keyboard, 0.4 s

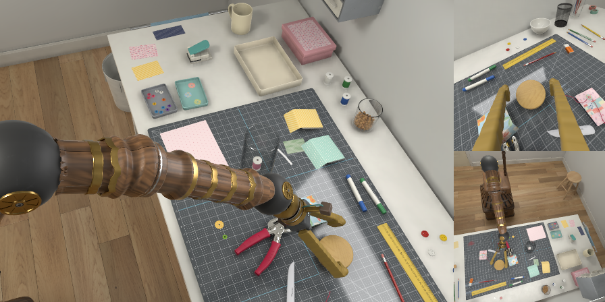R 357 1097 456, 67 74 -7, -10 0 -99, 120. Camera 1167, 4 82 57, 100 -5 0

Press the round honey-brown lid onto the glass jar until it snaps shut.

> d1 f29
